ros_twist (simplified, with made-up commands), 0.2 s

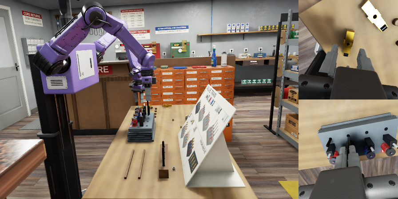R 470 -15 195, 0 0 -100, 9 -100 0, 7. L 334 367 80, 0 0 -100, 86 -51 0, 42. Base. Camera 663 -1134 474, -16 96 -25, 99 15 -5

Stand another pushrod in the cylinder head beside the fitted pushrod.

right_twist: {linear: {x: 0.000, y: 0.002, z: -0.021}, angular: {x: 0.00, y: 0.00, z: 0.00}}
right_gripper: {position: 0.000}
left_twist: {linear: {x: 0.000, y: 0.000, z: 0.000}, angular: {x: 0.00, y: 0.00, z: 0.00}}
left_gripper: {position: 0.042}
cmd_vel: {linear: {x: 0.000, y: 0.000}, angular: {z: 0.00}}
